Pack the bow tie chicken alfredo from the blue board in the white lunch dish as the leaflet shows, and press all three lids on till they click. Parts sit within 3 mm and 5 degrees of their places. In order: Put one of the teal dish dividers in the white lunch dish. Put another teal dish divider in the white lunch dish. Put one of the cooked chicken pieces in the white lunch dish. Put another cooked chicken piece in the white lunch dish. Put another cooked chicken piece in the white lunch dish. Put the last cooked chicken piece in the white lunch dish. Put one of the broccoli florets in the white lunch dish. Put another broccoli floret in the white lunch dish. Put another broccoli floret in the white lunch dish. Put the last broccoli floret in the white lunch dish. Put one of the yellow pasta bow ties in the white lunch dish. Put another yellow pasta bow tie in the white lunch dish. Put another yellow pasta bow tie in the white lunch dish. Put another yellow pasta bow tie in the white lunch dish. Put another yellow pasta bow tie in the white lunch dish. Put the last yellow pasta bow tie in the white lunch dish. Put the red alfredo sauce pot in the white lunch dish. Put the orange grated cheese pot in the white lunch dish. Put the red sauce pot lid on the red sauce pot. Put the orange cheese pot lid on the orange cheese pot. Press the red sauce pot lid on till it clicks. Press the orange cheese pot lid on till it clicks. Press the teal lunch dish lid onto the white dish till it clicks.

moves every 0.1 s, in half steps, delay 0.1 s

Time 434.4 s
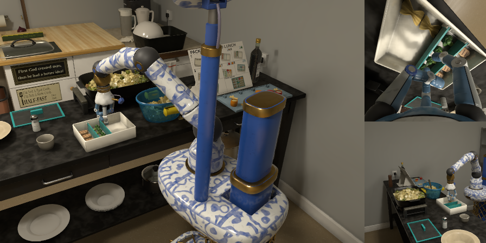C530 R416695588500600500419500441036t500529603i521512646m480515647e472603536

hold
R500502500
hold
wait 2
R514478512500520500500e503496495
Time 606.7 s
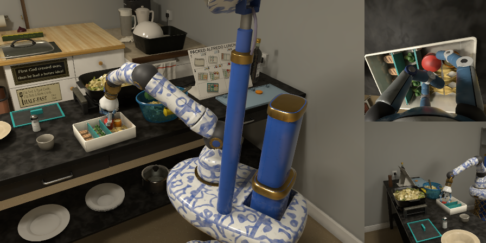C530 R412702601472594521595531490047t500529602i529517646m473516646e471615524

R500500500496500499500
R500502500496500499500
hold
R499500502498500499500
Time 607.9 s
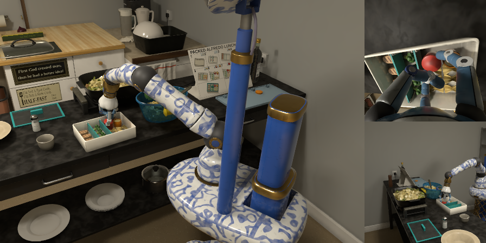C530 R412703602475596515596526488047t500529602i529517646m473516646e470619528

R499500502497500497500
hold
R500500500497500500500
R502500501496500499500
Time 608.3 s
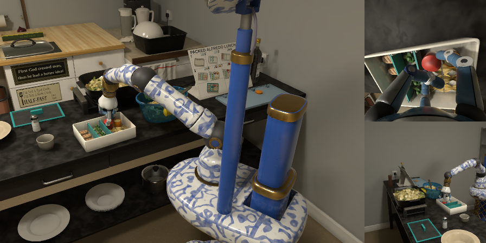C530 R411703602477596513596524488047t500529602i529517646m473516646e470620529

R502502501
R499502502497500497500
hold
R499500502497500497500
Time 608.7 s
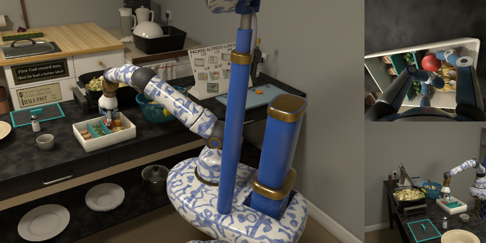C530 R411703602478597510597523487047t500529602i529517646m473516646e469621530

R500500500
R500502500
R498500499
hold
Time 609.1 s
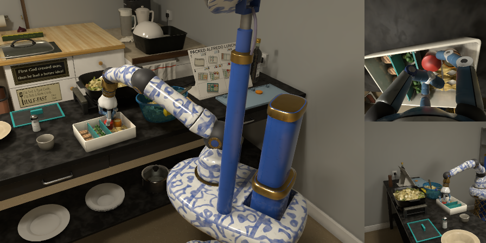C530 R411704602479597509597522487047t500529602i529517646m473516646e469622531

hold
hold
hold
hold
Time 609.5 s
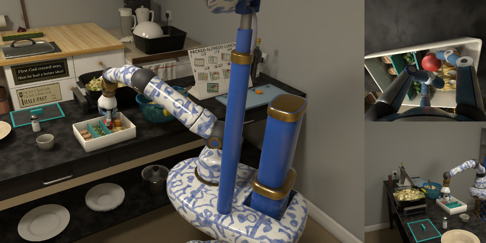C530 R411704602479597509597522487047t500529602i529517646m473516646e469622531

Ri505503500m496503500
hold
hold
Rm497501500
Ri500499500m499499500
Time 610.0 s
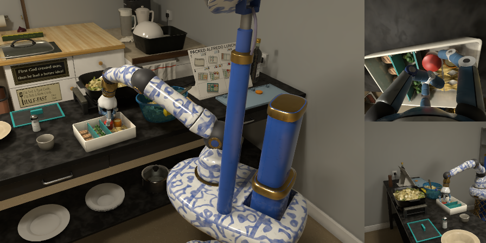C530 R411704602479597509597522487054t500529602i534520646m469519646e469622531

Ri499499500m500499500
hold
hold
hold
R505474491497500497500
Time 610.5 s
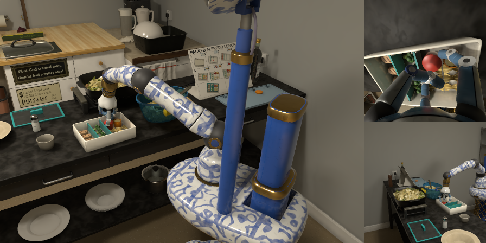C530 R411704602479597509597522487053t500529602i533519646m469518646e469622531

R513450479497502492500
R525452458493502481500
R533472444486500470500e490502478
R529486451487500473500
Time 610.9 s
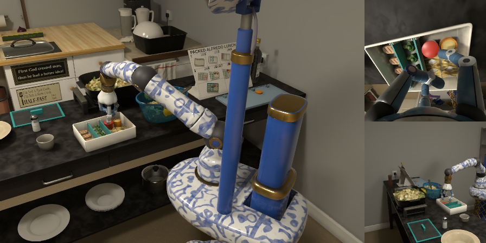C530 R416695594491600504598509485053t500529602i533519646m469518646e470619527

R520494464490500481500
R511498481
R504500493497500495500
R501500498
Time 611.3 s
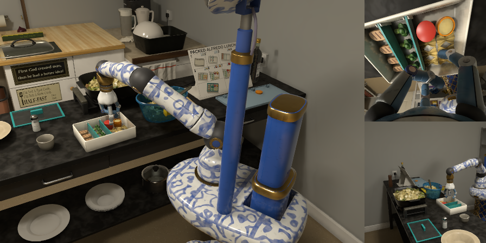C530 R419695589500600500599500485053t500529602i533519646m469518646e469619525

hold
hold
hold
R519472506500480500500
R538446511500458500500
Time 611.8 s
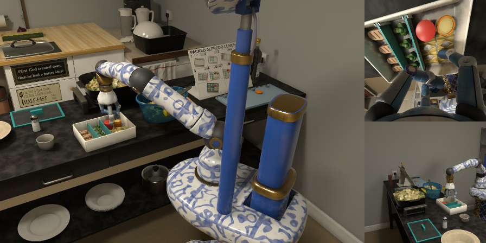C530 R420693589501600500600499490053t500529602i533519646m469518646e470618526

R551430515499442502500
R551430515499432502500
R551430515500428500500
R549432513500426500500
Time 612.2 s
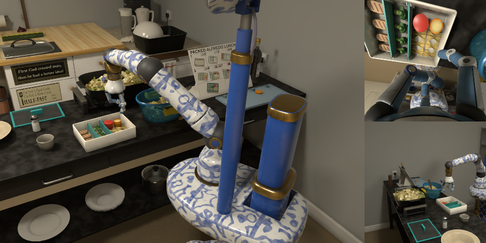C530 R431678593499600500593501537053t500529602i533519646m469518646e478607526

R551430515498428499500
R549430516498432499500
R542442512498448499500
R529460509500468500500
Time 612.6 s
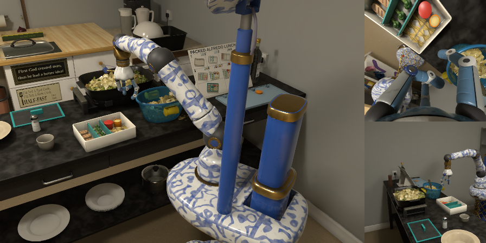C530 R441664596500600500566500575053t500529602i533519646m469518646e487600528

R515478505500484500500
hold
hold
hold
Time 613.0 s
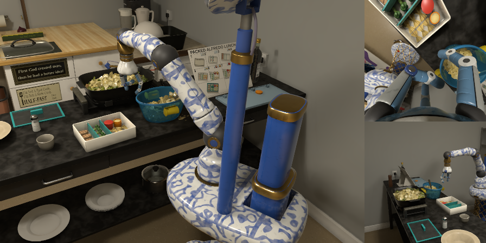C530 R443661596500600500560500580053t500529602i533519646m469518646e488599528

hold
Rm499501500
hold
hold
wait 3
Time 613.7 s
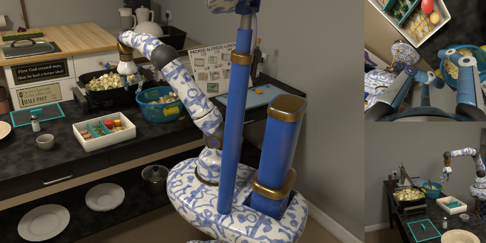C530 R443661596500600500561500580054t500529602i533519646m468519647e488599528

hold
hold
hold
B500499498
B501493490
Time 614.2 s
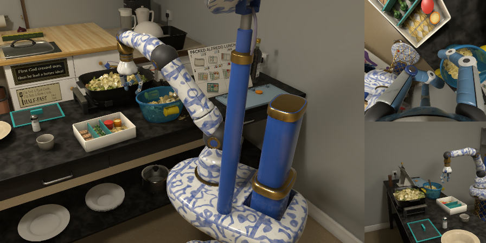C530 R443661596500600500561500579054t500529602i533519646m468519647e488599529

B503485480
B504477469
B504470458
B505463449
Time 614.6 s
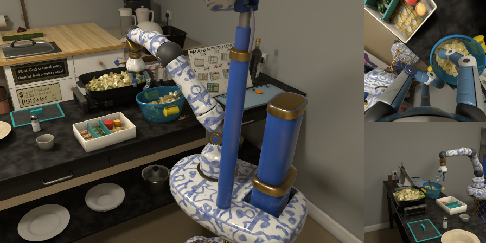C530 R457661613500600500567500574053t500529602i533519646m468519647e496599542

B506457440
B506451432
B506447427
B506443422
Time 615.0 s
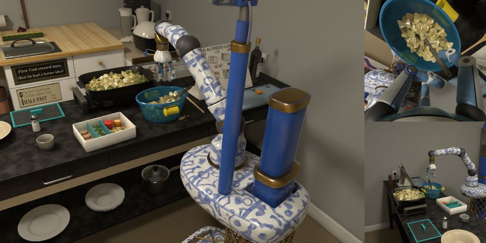C530 R492661647500600500580500560054t500529602i533519646m468519647e517599569

B506441420
B506440418
B506441418
B506442420
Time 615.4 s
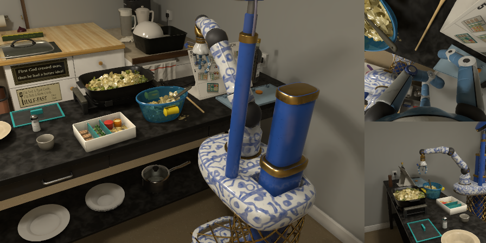C530 R544661677500600500592500539053t500529602i533519646m468519647e549599596

B506445424
B506448429
B506454436
B506460444
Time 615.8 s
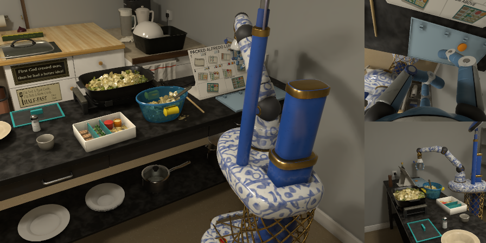C530 R594661694500600500598500519054t500529602i533519646m468519647e582599613

B505466453
B504472463
B503481474
B502489484
